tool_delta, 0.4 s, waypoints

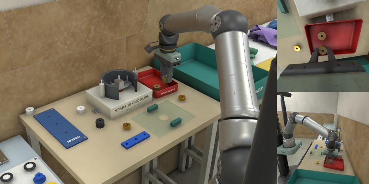R 121 660 1208, 0 100 0, -57 0 82, 28. Camera 710, 1 52 86, 100 -1 0

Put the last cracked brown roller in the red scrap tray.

R500500527500500500472
